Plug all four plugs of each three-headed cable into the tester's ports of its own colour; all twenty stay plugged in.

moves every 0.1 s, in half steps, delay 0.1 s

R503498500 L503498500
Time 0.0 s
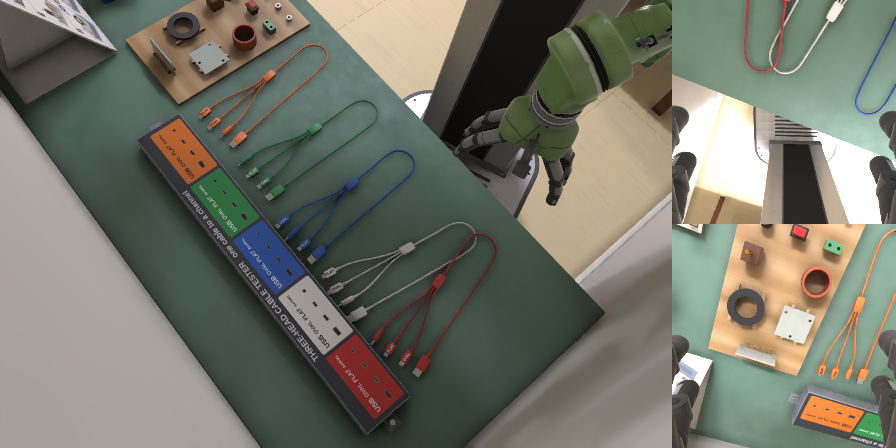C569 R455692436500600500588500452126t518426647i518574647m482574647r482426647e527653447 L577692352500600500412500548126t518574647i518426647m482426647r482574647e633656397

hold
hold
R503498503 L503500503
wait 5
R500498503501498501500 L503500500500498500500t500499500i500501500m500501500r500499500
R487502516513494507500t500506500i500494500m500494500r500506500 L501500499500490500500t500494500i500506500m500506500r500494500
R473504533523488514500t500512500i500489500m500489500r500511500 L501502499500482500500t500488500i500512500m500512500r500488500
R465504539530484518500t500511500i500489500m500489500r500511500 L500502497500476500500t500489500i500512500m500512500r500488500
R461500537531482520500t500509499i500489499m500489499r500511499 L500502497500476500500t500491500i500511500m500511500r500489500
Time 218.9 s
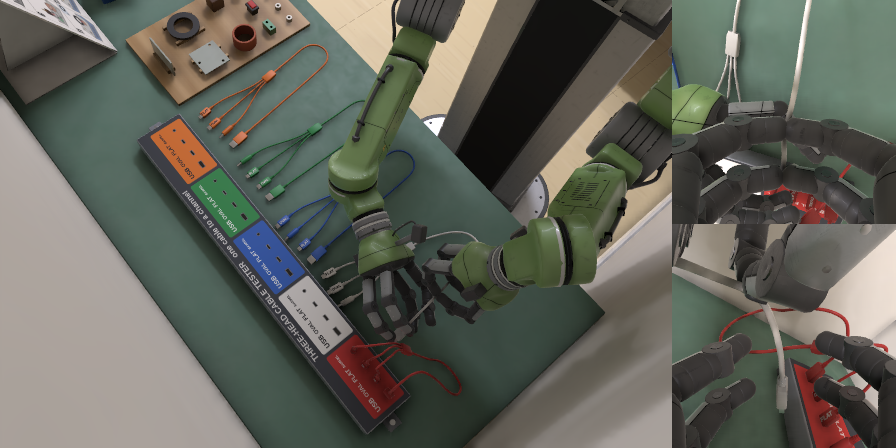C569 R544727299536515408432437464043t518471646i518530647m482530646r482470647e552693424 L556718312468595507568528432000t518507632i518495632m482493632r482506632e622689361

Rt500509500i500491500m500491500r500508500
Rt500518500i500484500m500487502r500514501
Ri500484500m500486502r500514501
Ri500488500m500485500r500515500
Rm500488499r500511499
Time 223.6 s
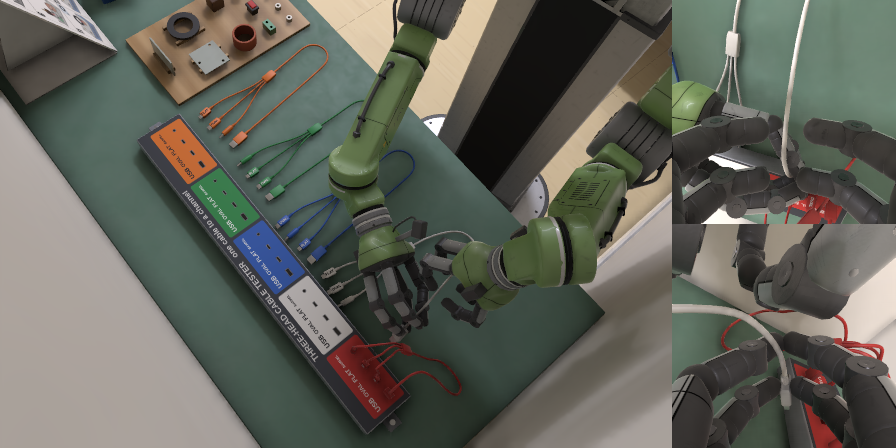C569 R544726301536515408432437464000t518494646i518505647m482510647r482491647e552693425 L556718312468595507568528432030t518524632i518478631m482478630r482522631e622689361

Rt500540465i500448442m500444441r500556440
Rm500444441
Ri500448443
Rt500538467 L501476506
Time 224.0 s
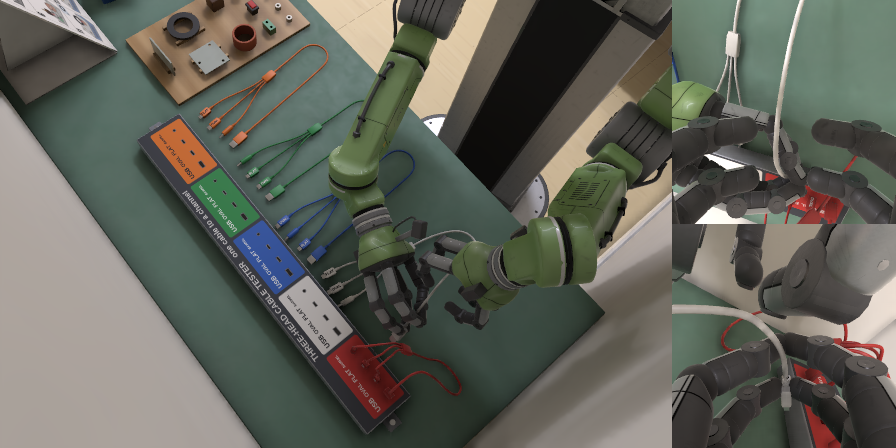C569 R544726301536515408432437464000t518497644i518505646m482509647r482493647e552693425 L556718312468595507568528432032t518524631i518476630m482476631r482524631e622689361

L503434510500502497500
R496498505503500500500e498502499 L509420532496508492500e495450504
R487496511505500496500 L517446567493516482500
R481496516508498493500 L522484595491522476500
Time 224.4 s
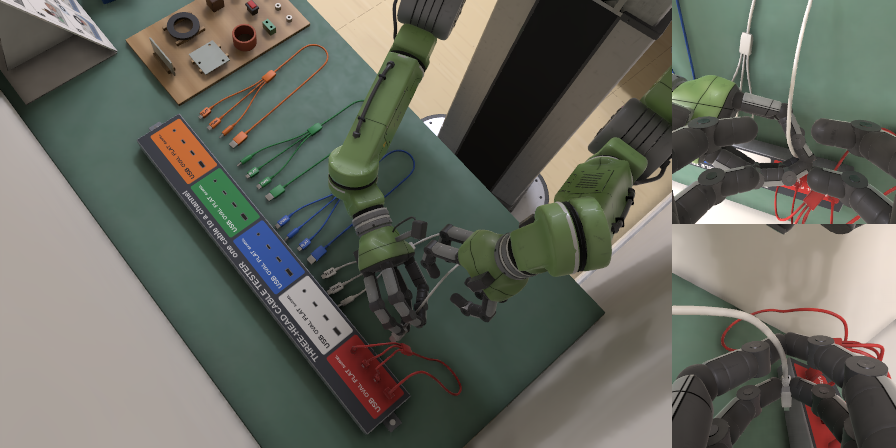C569 R543726301536516408432437463000t518497644i518505646m482509647r482493647e552693425 L557707316472596506566524429032t518524631i518476630m482476631r482524631e622681363

R480498517510498493500 L521512603490524470500
R477496518510498493500 L511540590490522473500
R476498519510498493500e494486498 L495572564494518478500
R472498521508498493500 L482594544496514485500
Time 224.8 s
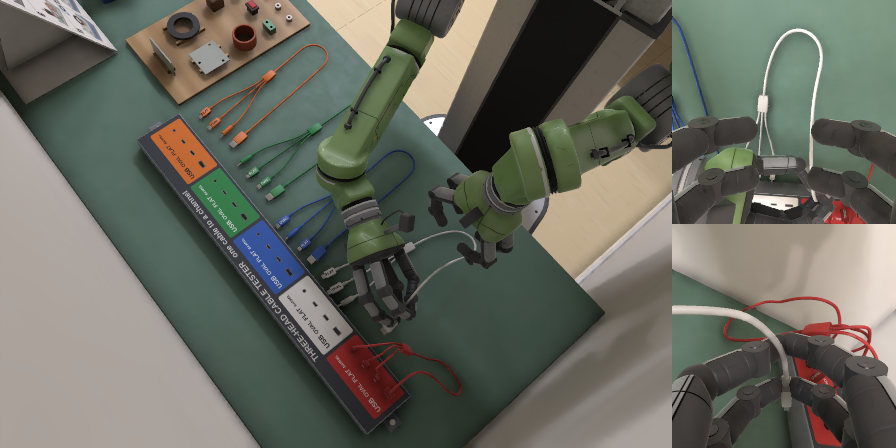C569 R539726305538520410429443458000t518497644i518505646m482509647r482493647e551691425 L560711335491600502557507418032t518524631i518476630m482476631r482524631e626681371

R472498521505498496500 L478600533497512488500
R479498519504500498500 L484580525497510490500
R490498510 L492540514
hold
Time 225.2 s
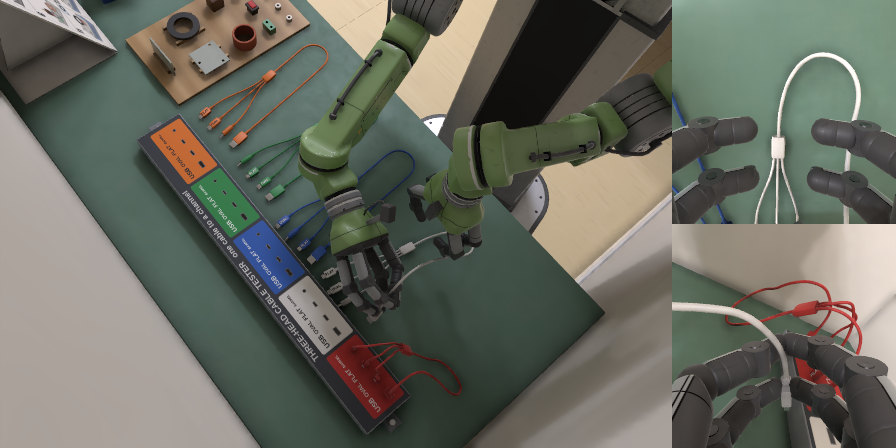C569 R533726308539522411428447455000t518497644i518505646m482509647r482493647e551690426 L556729341501600500551500414032t518524631i518476630m482476631r482524631e624687371

hold
hold
hold
L499530502
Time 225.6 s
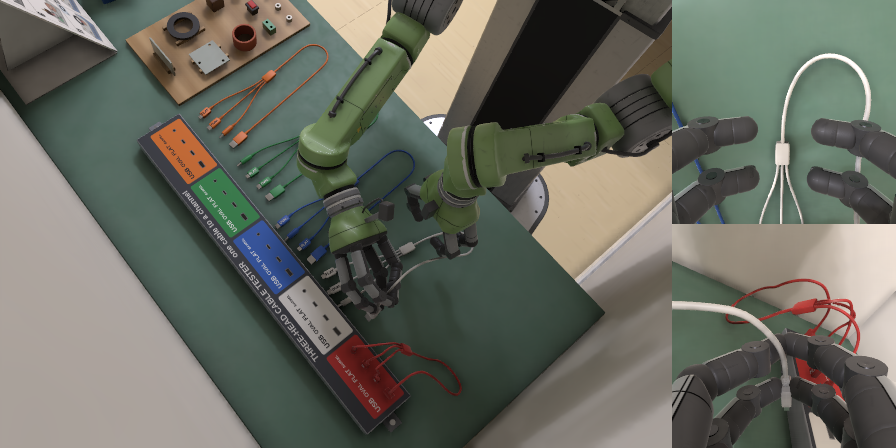C569 R534726308539522411428447455000t518497644i518505646m482509647r482493647e550690426 L556730341500600500551500414032t518524631i518476630m482476631r482524631e624687371

L497558500
L497566500
L498554499499498502500
L500542500
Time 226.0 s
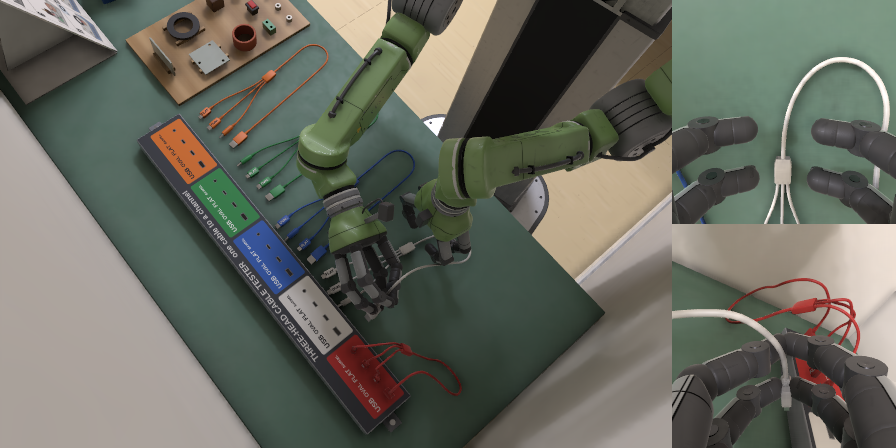C569 R534726308539522411428447455000t518497644i518505646m482509647r482493647e550690426 L556740341500600501551500414032t518524631i518476630m482476631r482524631e625692372

L502530501
L502516501
hold
hold
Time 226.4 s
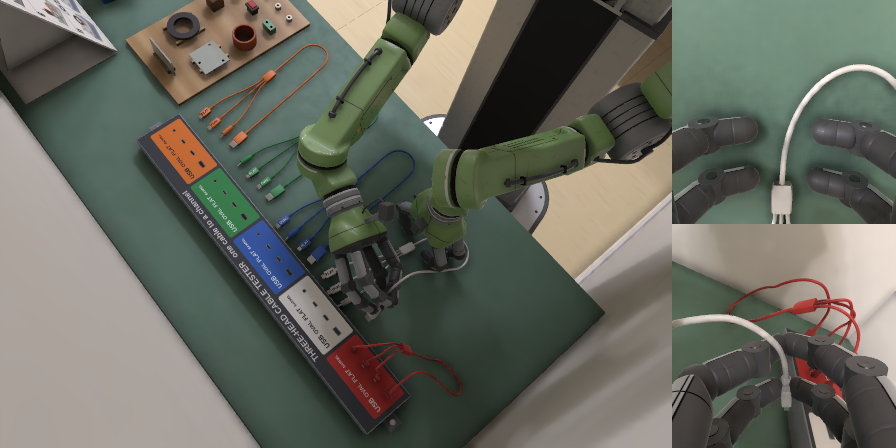C569 R534726308539522411428447455000t518497644i518505646m482509647r482493647e550690426 L555745341500600500551500414032t518524630i518476630m482476630r482524630e625693372

hold
Lt500493500i500505500m500505500r500495500
hold
hold
Li500504500m500505500r500495500
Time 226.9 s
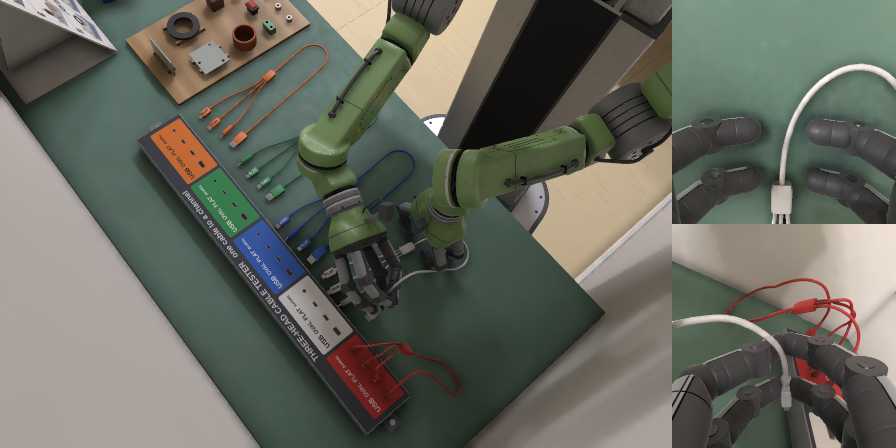C569 R534726308539522411428447455000t518497644i518505646m482509647r482493647e550690426 L555745341500600500551500414022t518518630i518480630m482480630r482520630e625693372

Li500504501
Lt500499501i500504501m500504501r500496501
Lt500498501i500504501m500504501r500496501
Lt500497500i500505500m500505500r500495500
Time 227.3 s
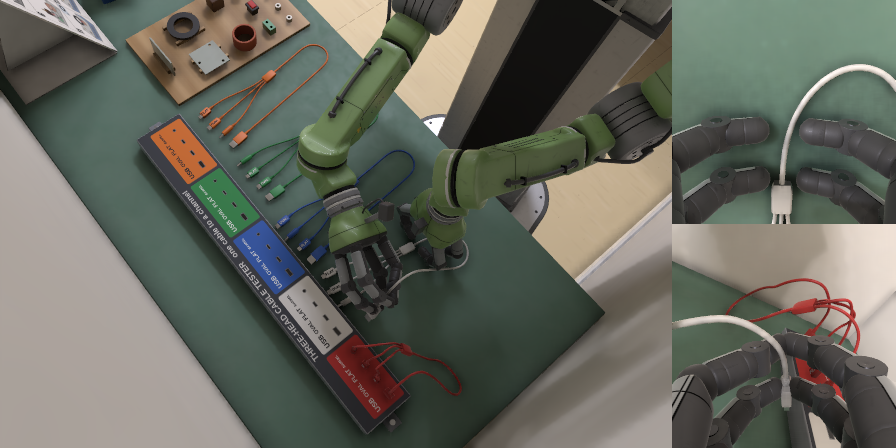C569 R534726308539522411428447455000t518497644i518505646m482509647r482493647e550690426 L555745341500600500551500414017t518516630i518484630m482484631r482516630e625693372

L503502502t500496500i500505500m500505500r500495500
Li500505500m500505500r500495500
Lt500497500i500505500m500505500r500495500
Lt500497500i500505500m500505500r500495500
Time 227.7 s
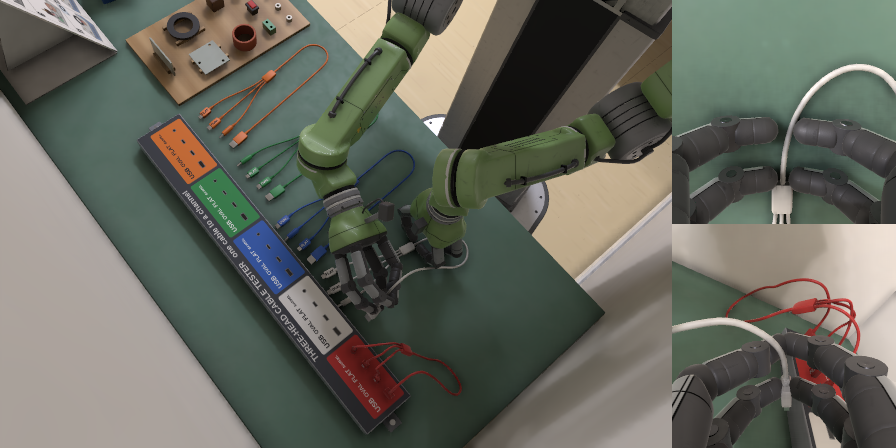C569 R534726308539522411428447455000t518497644i518505646m482509647r482493647e550690426 L555745341500600500551500414007t518512630i518489630m482490631r482510630e625693372

Lt500496500i500505500m500505500r500495500
Lt500496500i500505500m500505500r500495500
Lt500496500i500505500m500505500r500495500
Lt500496500i500505500m500506499r500494499
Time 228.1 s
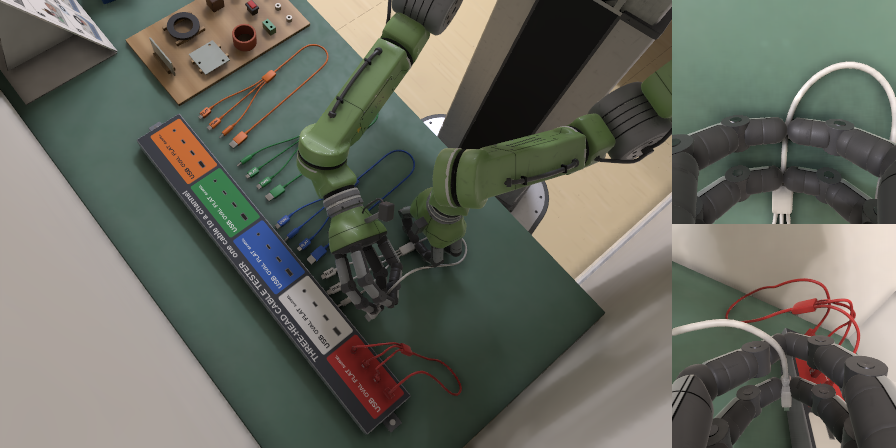C569 R534726308539522411428447455000t518497644i518505646m482509647r482493647e550690426 L555745341499600500551500414000t518509631i518494631m482492631r482507631e626693372

Lt500495500i500505500m500501499r500499499
Lt500497498i500505497m500505497r500495497
Lt500492494i500513491m500514491r500487491
Lt500487490i500519485m500520485r500480485
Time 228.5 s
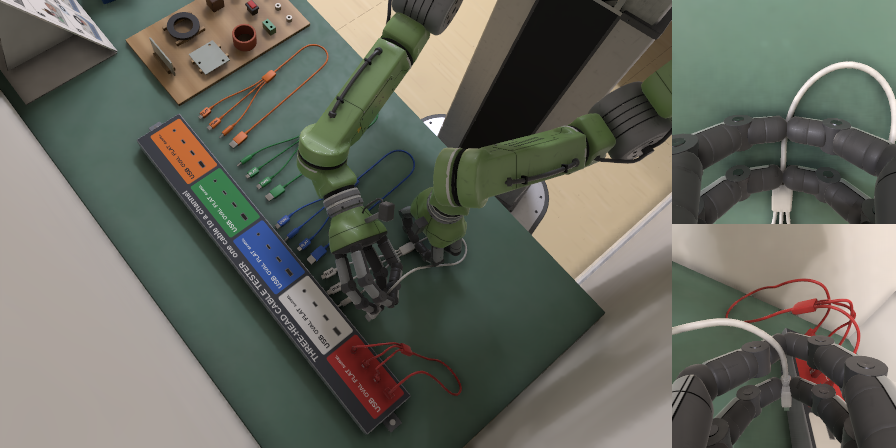C569 R534726308539522411428447455000t518497644i518505646m482509647r482493647e550690426 L555745341499600500551500414000t518508632i518495632m482492632r482507632e625693372

L503498502t500485490i500521484m500523484r500478484
L504486501t500486490m500522484
R492496497506498495500 L503472500t500487491i500519486m500520486r500481486
R474490491517496487500 L498464499t500491494i500514491m500515491r500486491
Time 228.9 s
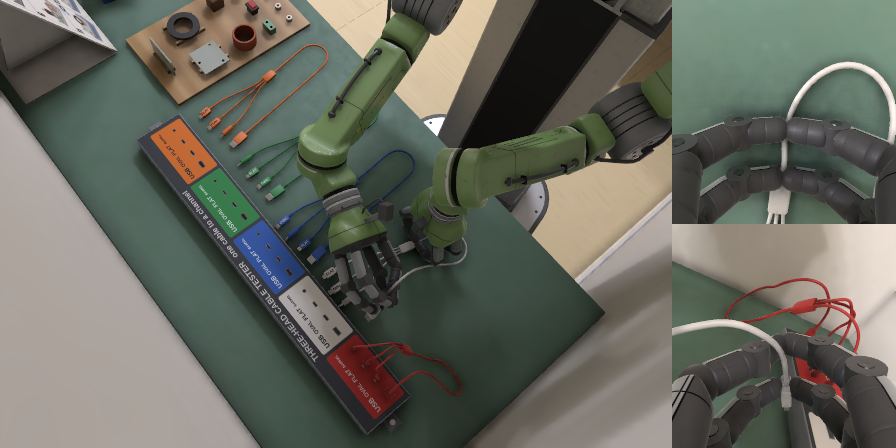C569 R533726308539522411428448455000t518497644i518505646m482509647r482493647e550690425 L556744341500600500551500414000t518507631i518495631m482493631r482506631e625693372

R459486485524496481500 L497464498t500493495i500511493m500512493r500489493
R456486482528496479500 L495464496
R456488482531496478500 L494462495
R456488482530496480500 L491462496
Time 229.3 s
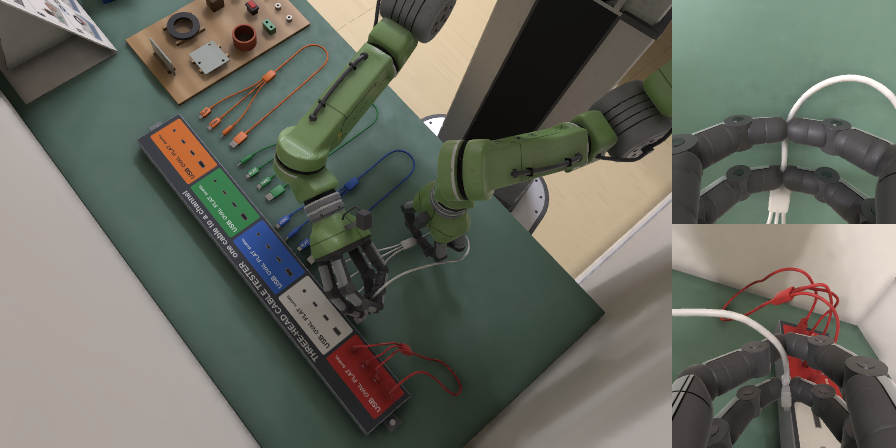C569 R526724305546531417423466445000t518497644i518505646m482509647r482493647e541685416 L555736340500600500551500414000t518508631i518495631m482493632r482507632e623690371

R457490481530496480500 L492460494
R458490479530496480500 L492460494
R471496479526496482500 L490458493
R489508477517498487500 L490460493
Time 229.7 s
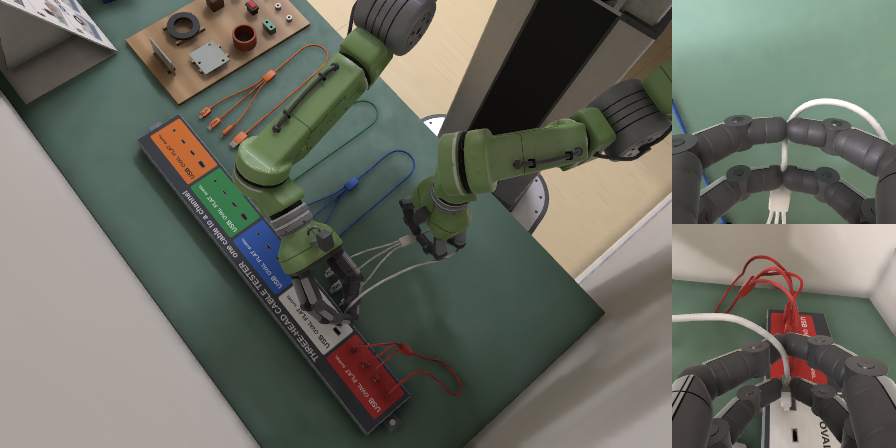C569 R517722301554540426422490438000t518497644i518505646m482509647r482493647e530678404 L553728339500600500551500414000t518508631i518495631m482493632r482507632e620686369

R503512482509498494500 L494468495
L498484499
L502494501
hold
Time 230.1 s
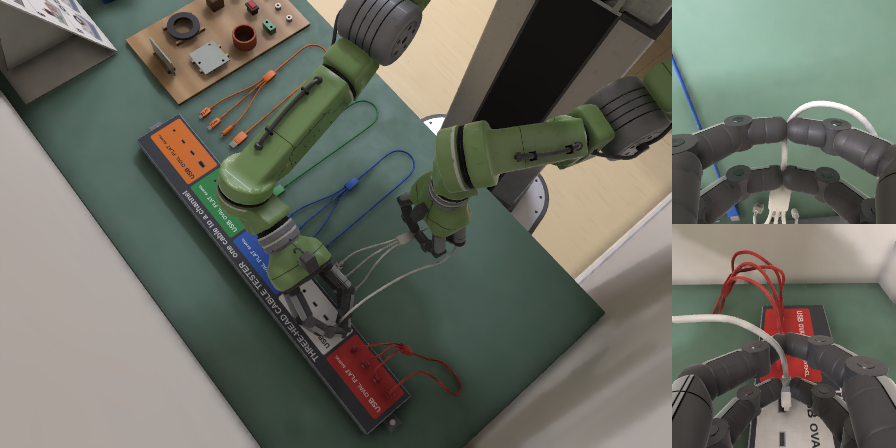C569 R517724298556542429422498437000t518497644i518505646m482509647r482493647e528676400 L551723337500600500551500414000t518508631i518495631m482493632r482507632e618684368

hold
hold
hold
R503500502501498496500
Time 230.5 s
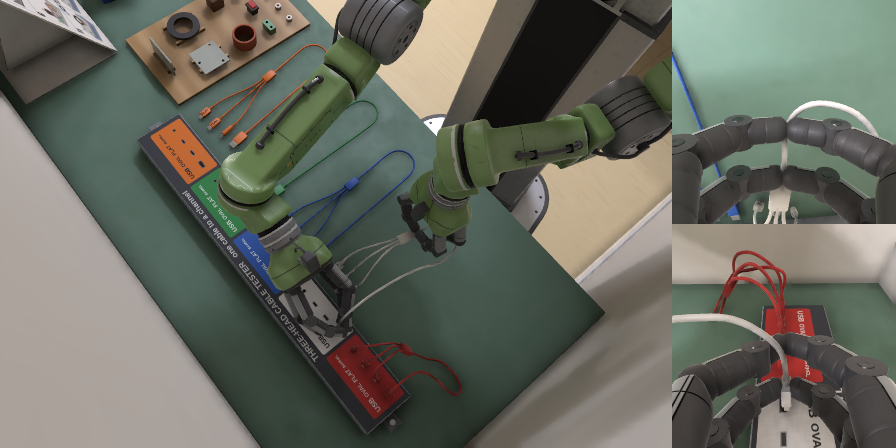C569 R517724298556543429422497437000t518497644i518505646m482509647r482493647e528676400 L551723337500600500551500414000t518508631i518495631m482493632r482507632e618684368

R503500502502496494500
R503500502
hold
hold
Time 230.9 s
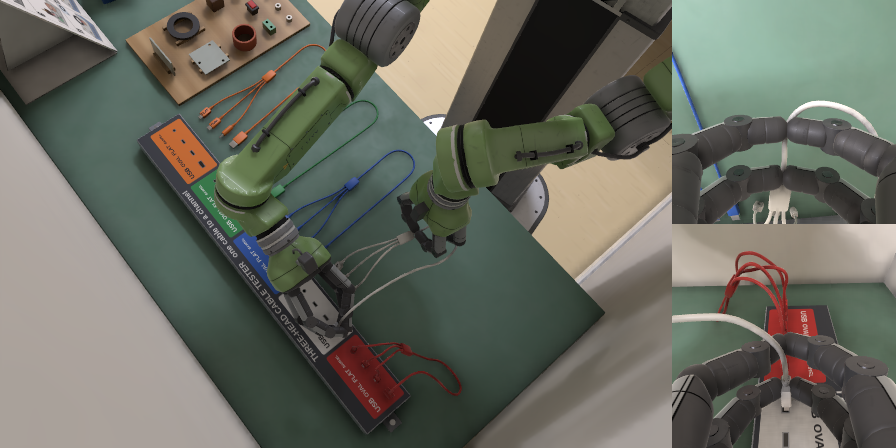C569 R517725298559542430424500436000t518497644i518505646m482509647r482493647e527676399 L551723337500600500551500414000t518508631i518495631m482493632r482507632e618684368

hold
hold
hold
hold
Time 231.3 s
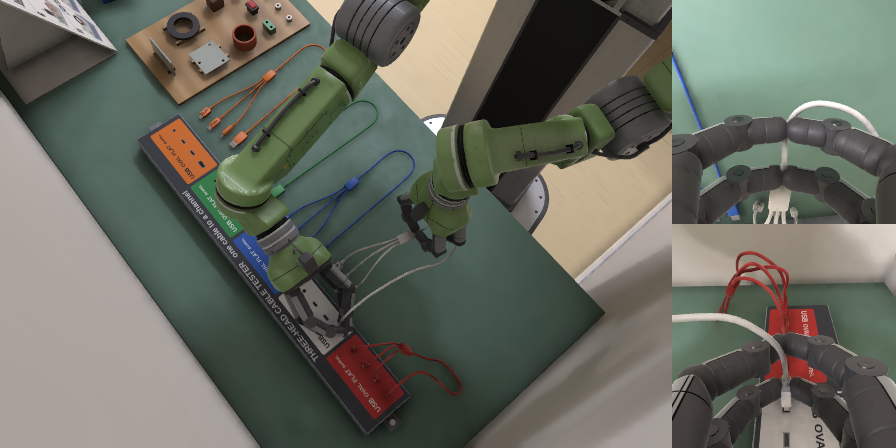C569 R517725298559542430424500436000t518497644i518505646m482509647r482493647e527676399 L551723338500600500551500414000t518508631i518495631m482493632r482507632e618684368

hold
hold
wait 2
R503502502
R503506502
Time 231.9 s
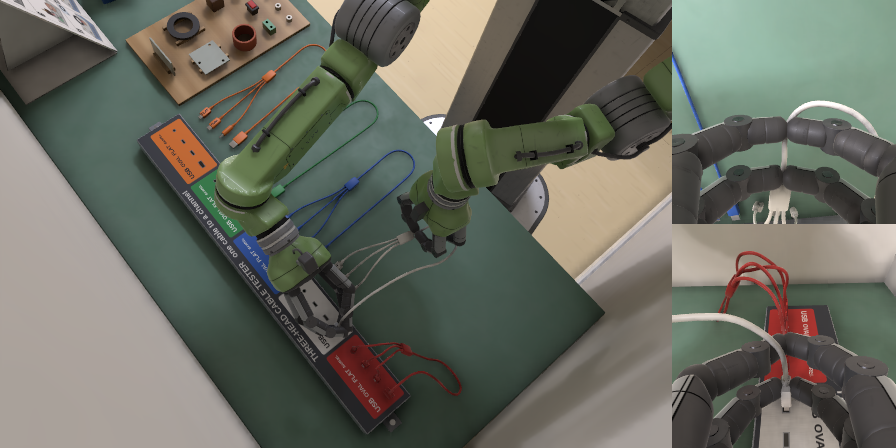C569 R517725298559542430424500436000t518497644i518505646m482509647r482493647e527676399 L551723337500600500551500414000t518508631i518495631m482493632r482507632e618684368

R502508501
R502508501
R503510502m500444442
R503510502r500555441
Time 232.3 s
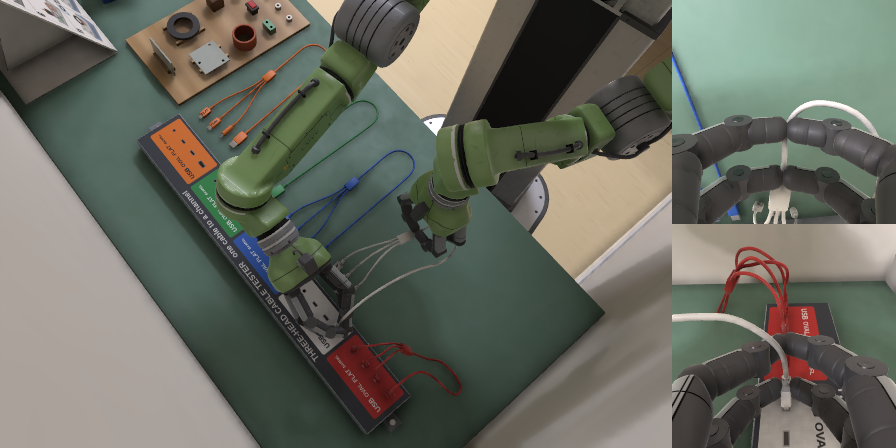C569 R517726298558541430423500436000t518497644i518505646m482509647r482493646e527676399 L551723338500600500551500414000t518508631i518495631m482493632r482507632e618684368

hold
R503508502
hold
hold
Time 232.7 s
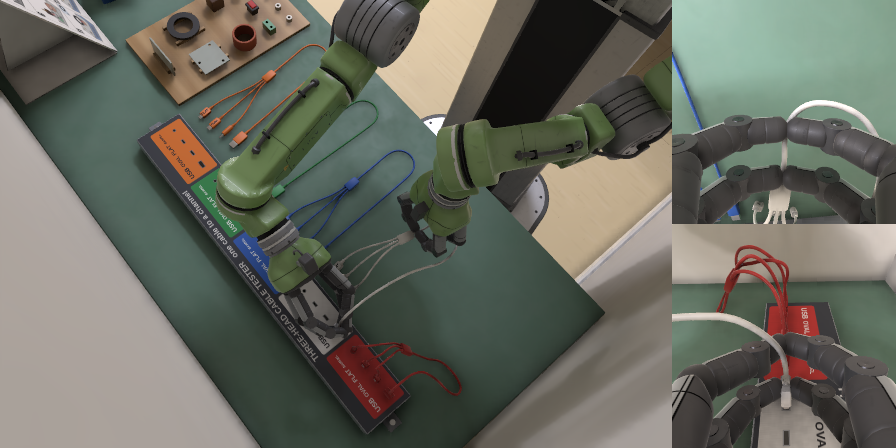C569 R517726298558541430423500436000t518497644i518505646m482509647r482493646e527676399 L551723338500600500551500414000t518508631i518495631m482493632r482507632e618684368

R503512502
R505518504
R505520504
R505522504
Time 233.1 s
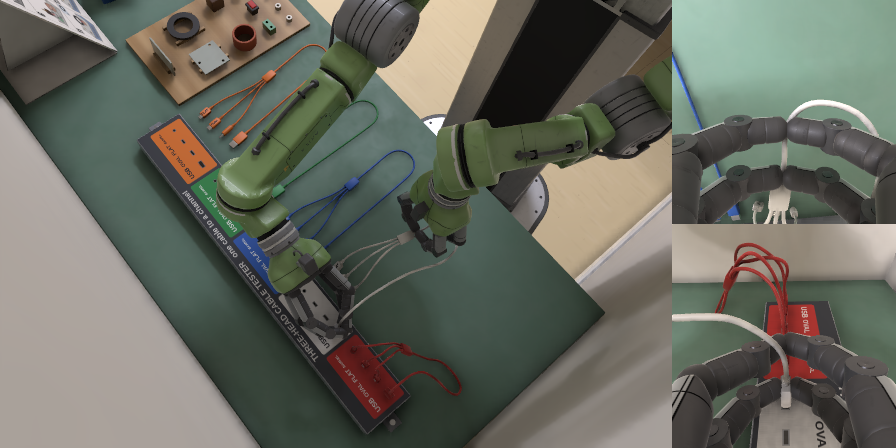C569 R517727298558541430423499436000t518497644i518505646m482509646r482493646e527676399 L551723338500600500551500414000t518508631i518495631m482493632r482507632e618684368

R505526504
R506526505
R506526505r500555442
hold
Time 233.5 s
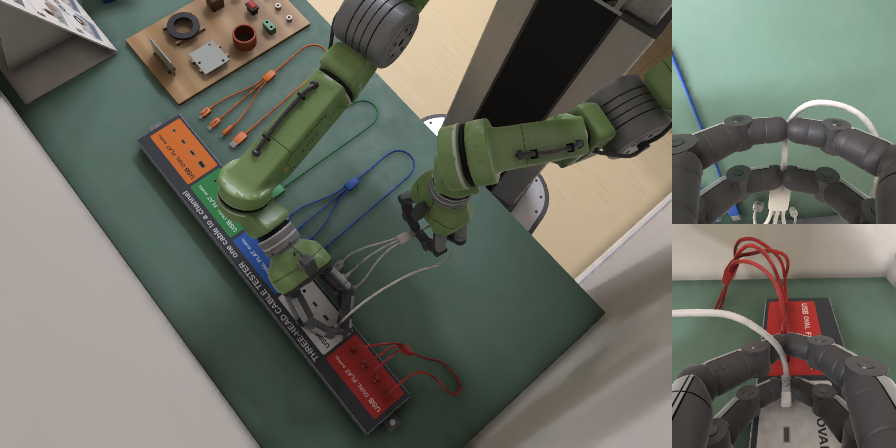C569 R517728298558541430423499436000t518497644i518505646m482509646r482493646e526676398 L551723338500600500551500414000t518508631i518495631m482493632r482507632e618684368

hold
R503510502
R503502502
hold
